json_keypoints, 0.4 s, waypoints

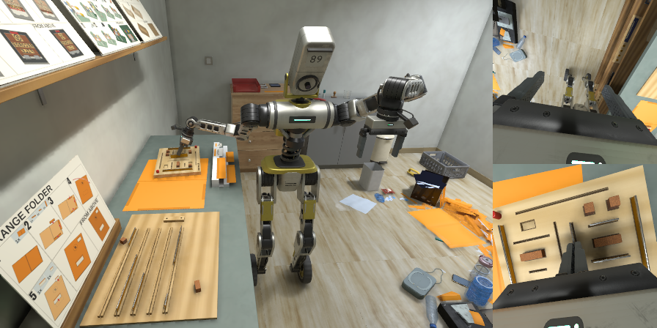R -238 -618 895, 6 -44 -89, -99 -11 -1, 3. L 464 156 1226, 0 0 -100, 0 -100 0, 110. Base. Camera 1208 -337 1603, -87 7 -48, 8 100 2
{"right": {"points": [-245.4, -564.6, 1002.6, -227.0, -616.4, 895.3, -249.4, -619.0, 895.1]}, "left": {"points": [464.4, 156.0, 1345.7, 464.4, 90.9, 1225.7, 464.2, 220.9, 1225.6]}, "base": [0.0, 0.0, 0.000]}

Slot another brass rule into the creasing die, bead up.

{"right": {"points": [-248.2, -568.5, 1000.0, -231.3, -619.7, 892.3, -251.4, -621.9, 892.1]}, "left": {"points": [464.1, 155.4, 1346.1, 464.1, 90.4, 1226.1, 463.9, 220.4, 1226.0]}}
